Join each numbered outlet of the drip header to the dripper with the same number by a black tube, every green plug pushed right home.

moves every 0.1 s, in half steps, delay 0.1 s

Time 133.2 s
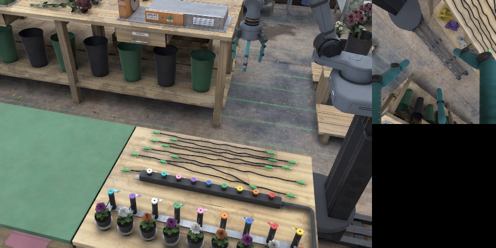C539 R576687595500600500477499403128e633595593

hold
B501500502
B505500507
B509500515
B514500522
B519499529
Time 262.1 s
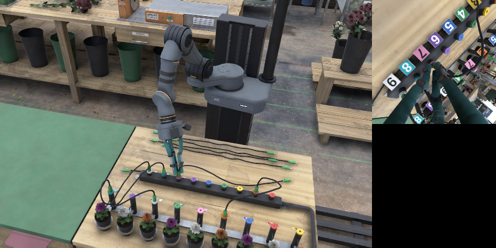C539 R499743475519582447596473493015e497630537

R499496497498500499500
R499494497
R499492497498500499500
hold
hold
R499496497497500501511
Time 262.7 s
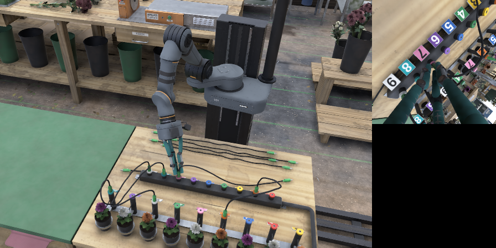C539 R499743475520582447596473494015e497629538

R500498500
hold
R499500502
R497490510501500498500
R498474518503502499500
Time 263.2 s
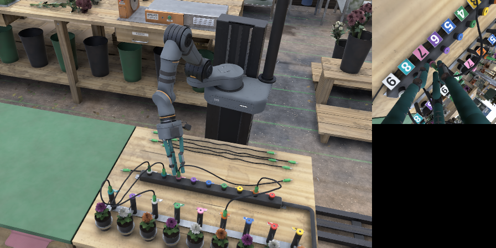C539 R499743475519582446596473494026e497629538

R508456528508508496500
R522448532515512492500
R537454528521518488500
R550466522525522487500
R557478513528524486500
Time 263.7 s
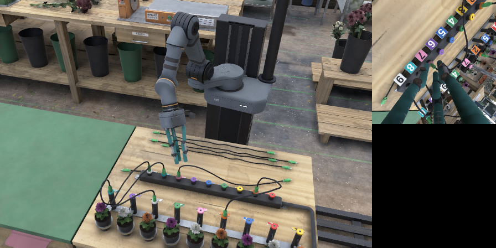C539 R503732482520585452593469483026e506620546

R558484508528526486500
R560488504528526486500
R560490502528526486500
R560492502528526486500
R560494502526526485500
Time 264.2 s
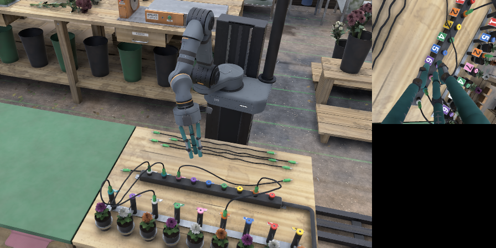C539 R518727484522592468581464454026e519616545

R563494501526524485500
R563494501526524485500
R561496498528526486500
R561498498526526485500
R564500497526526485500
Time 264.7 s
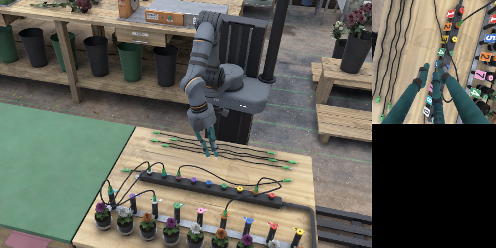C539 R535725484530594485563469429026e527616537

R564500497526524485500
R564502495526524485500
R564506495523526486500
R567508494523526486500
R567508494526524485500
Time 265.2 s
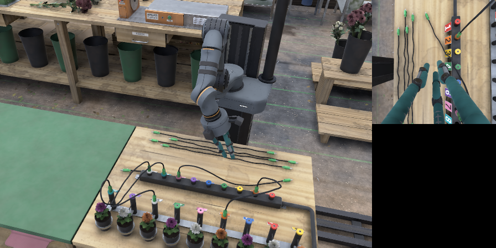C539 R552726483541591499540481410026e532619527

R566510491526524485500
R566514491524526484500
R568516490524526484500
R570516490524526484500
R571520488523524486500
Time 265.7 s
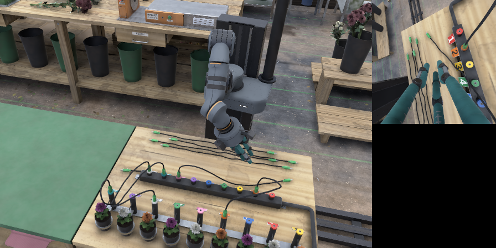C539 R573729480555583510514502401026e538626512

R569524488525524487500
R571526487526526485500
R572530485524526484500
R567540487521524486500
R562548490521522488500
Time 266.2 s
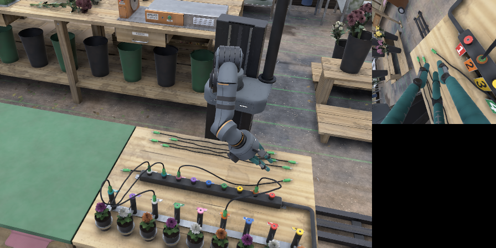C539 R590736477567573514495523403026e542634501

R548550494516518490500
R532548499511514493500
R516538501506510495500
R510526501503506497500
R504514499
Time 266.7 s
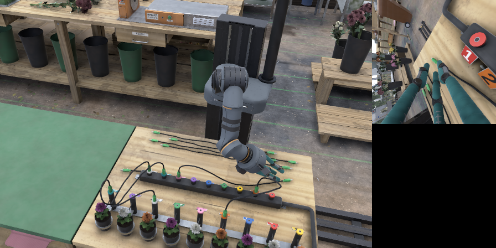C539 R602748476575564513484538409026e546647491

hold
hold
hold
R513504504
R527510508
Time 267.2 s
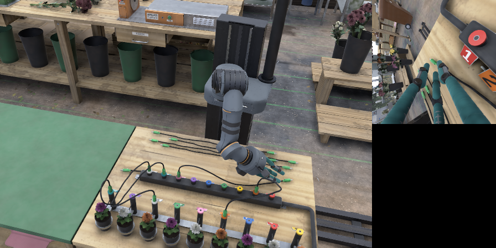C539 R602750476576564513483538409026e546648490

R538516512499502502500
R541520511
R534520511
R525520506
R518520503
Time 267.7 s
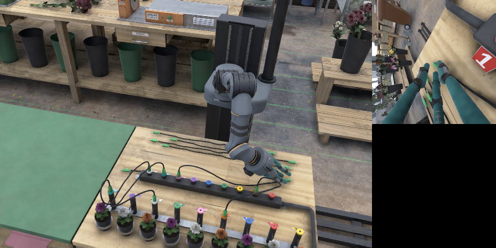C539 R611754479575565512482538409026e554650488

R512520502
hold
R502506501500500500500
R502506501502500501490
R502506501502500501490
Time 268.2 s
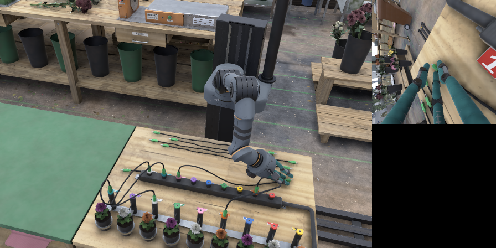C539 R613757479576564512482538409026e556653487

R504504501500500500490
R503502505500500500481
hold
hold
hold
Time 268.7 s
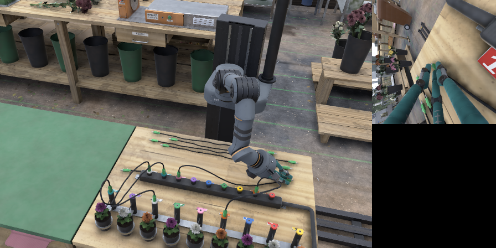C539 R614758479576564512482538409016e556653486

hold
hold
hold
R497486495500500506500
R491470489498500514500
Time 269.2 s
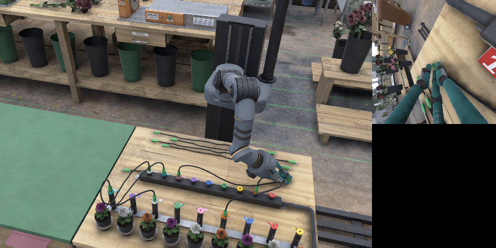C539 R614758479576564512482538409015e556653486

R486452485497498524500
R479440481495494530500
R470432476492490533500
R465428472490488532500
R458428472490486532500
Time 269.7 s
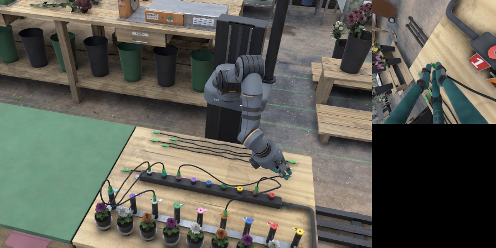C539 R609744475560580511477530407014e560636498

R456432472490482532500
R454434471490480532500
R453436471488480532500
R450438472488482532500
R446440471487482534500
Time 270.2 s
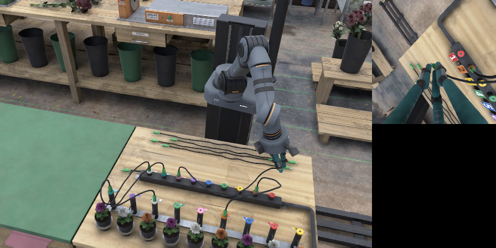C539 R597724467530595508488512402014e564624512

R443446468487482534500
R442450465486480531500
R437456461484480531500
R432462462484482531500
R428470461485482529500
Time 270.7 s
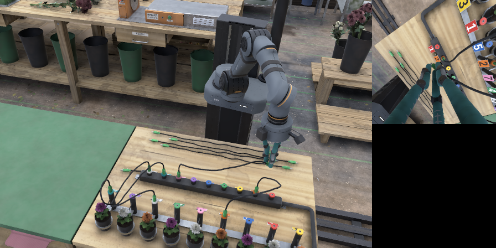C539 R581710458502600497503497400014e566622516

R426476456483480528500
R418484454483480528500
R414490452481480528500
R411500449480482525500
R409506449478482523500
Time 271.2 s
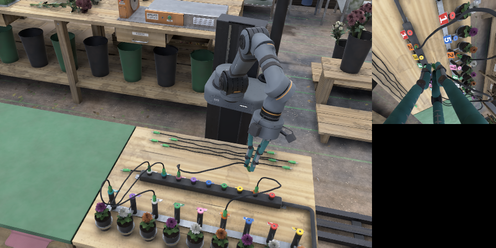C539 R562706447480596482522486403014e564621517

R409514449479482521500
R409518449479482521500
R411520449481482519500
R413520450481482519500
R421528457482484517500
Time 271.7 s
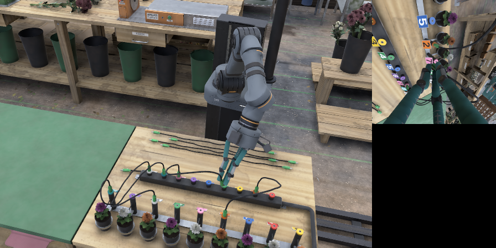C539 R538709433467586461541475412014e557622516

R438540464484486512500
R461548477489490507500
R482552490495492503500
R494542498497494501500
R499530502
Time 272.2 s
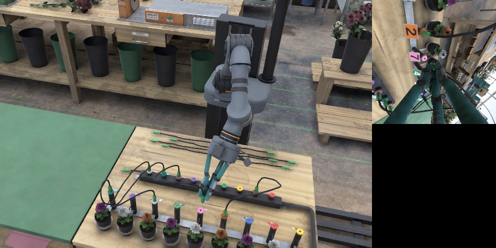C539 R523720425464577447553471421014e551626510

R499516502
R502506501
hold
hold
hold
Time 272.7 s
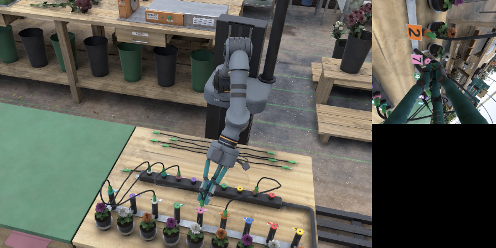C539 R523724425465577447554470421014e550627508

hold
hold
hold
R496508501
R494516500501500503500
R496516501
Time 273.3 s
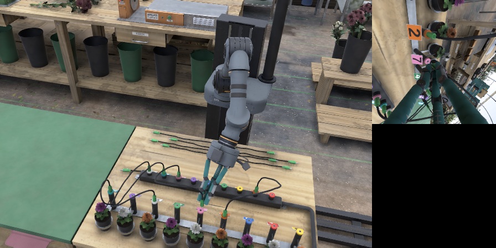C539 R523724425465577447554470421014e550627508

R500512500
R500512500
R500512500
R499516502501500498500
R499520504503500497500
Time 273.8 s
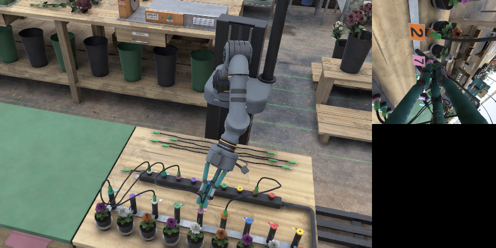C539 R523728425464577447555471421014e549629506

R499526504505500497500
R498534506507500498500
R500540506509500497500
R500548508512500495500
R500546506
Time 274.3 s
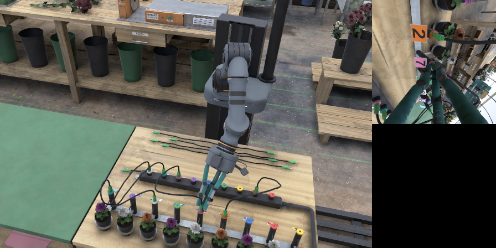C539 R523731425465578448554471421015e549631503

R500546506
hold
R498544506
R499532504508498496500
R499516502504498499500
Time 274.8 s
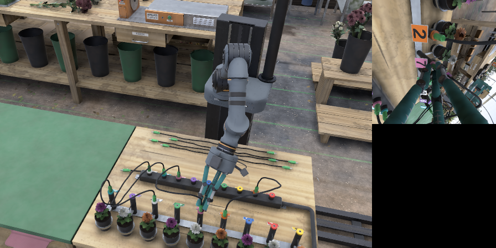C539 R523731425465577447554471421015e548631504

R500504500502500501500
R499492497497500501500
R499490497
R499490497497500501500
hold
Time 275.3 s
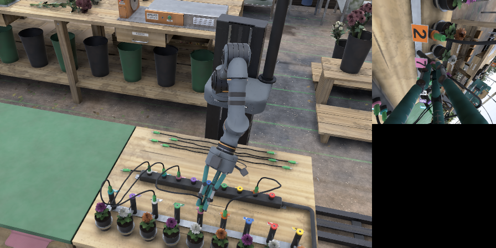C539 R523731425465577447555471421015e548630505

hold
R499494497497500501511
R498496499499500502500
hold
R500496500
